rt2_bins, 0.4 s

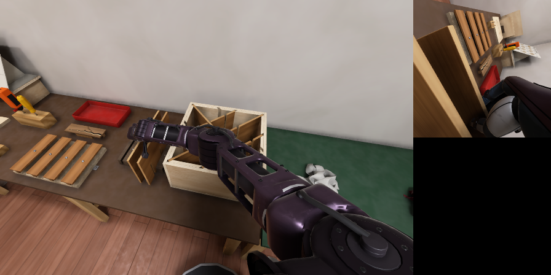R 680 14 172, 42 -31 -85, 60 80 0, 3, tips 13 29 104, 20 45 105, 5 45 105, -8 33 50, -18 33 45. Base. Head -24 49. Camera 122 -32 745, 60 -27 -76, -41 -91 0

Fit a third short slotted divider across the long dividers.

0 128 128 132 128 127 128 255 128 128 128 128 128 128 128 128 128 127 129 127 129 127 129 128 128 128 128 128
